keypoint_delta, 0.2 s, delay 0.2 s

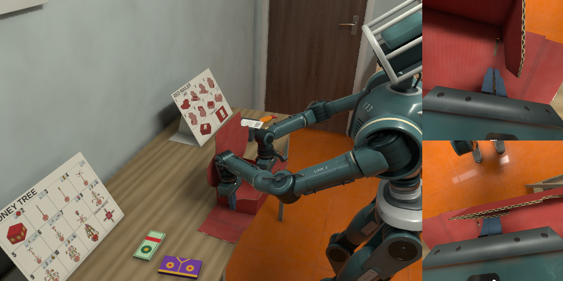R 214 954 1317, 13 99 -7, -48 0 -88, 0. L 56 967 1177, 13 99 -8, -49 0 -87, 3. Base. Camera 1763, -2 49 87, 100 3 0

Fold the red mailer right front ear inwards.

R539420495439500537434500529 L501522497508498497504498489
